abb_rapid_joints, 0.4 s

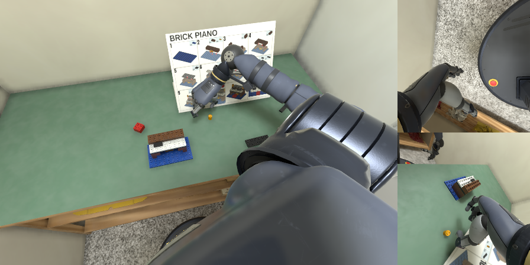R joints -1 54 2 99 90 -83 -79, 411 -370 872, 9 -1 -100, 11 99 0, 37, tips 15 11 113, 15 83 114, 6 43 74, -10 40 66, -21 39 59. L joints -25 5 2 59 -1 -50 29, 32 271 460, -72 -21 -66, -53 -44 72, 96, tips 15 12 123, 21 -106 124, 4 -106 125, -13 -107 122, -28 -104 102. Torso joints 739. Base. Head -43 58. Camera 100 -48 1436, 39 -36 -85, -69 -73 0
T_ROB_R: MoveAbsJ [-0.8,54.0,2.0,99.3,89.7,-83.3,-79.3], vmax, fine, tool0;
T_ROB_R: g_MoveTo 37.2;
T_ROB_R: Set_thumb [15.3,11.0,112.5];
T_ROB_R: Set_index [15.3,83.0,113.6];
T_ROB_R: Set_middle [6.2,43.5,74.4];
T_ROB_R: Set_ring [-9.9,40.1,66.5];
T_ROB_R: Set_little [-21.0,39.3,59.2];
T_ROB_L: MoveAbsJ [-24.8,5.2,1.5,59.4,-0.7,-49.6,28.7], vmax, fine, tool0;
T_ROB_L: g_MoveTo 96.0;
T_ROB_L: Set_thumb [15.1,12.0,123.1];
T_ROB_L: Set_index [21.1,-105.7,124.2];
T_ROB_L: Set_middle [4.0,-106.2,125.3];
T_ROB_L: Set_ring [-12.5,-106.9,121.5];
T_ROB_L: Set_little [-28.1,-104.4,102.2];
Set_torso [739.1];
Set_base [0.0,0.0,0.0];
Set_head [-43.4,58.0];

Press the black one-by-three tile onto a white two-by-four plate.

T_ROB_R: MoveAbsJ [-0.9,54.0,2.0,99.3,89.6,-83.3,-79.3], vmax, fine, tool0;
T_ROB_R: g_MoveTo 37.3;
T_ROB_R: Set_thumb [15.2,10.8,112.4];
T_ROB_R: Set_index [14.5,83.4,113.6];
T_ROB_R: Set_middle [6.1,43.7,74.1];
T_ROB_R: Set_ring [-10.0,40.4,66.0];
T_ROB_R: Set_little [-20.7,39.3,59.0];
T_ROB_L: MoveAbsJ [-24.8,5.1,1.5,59.5,-0.8,-49.6,28.7], vmax, fine, tool0;
Set_base [0.0,0.0,-1.2];
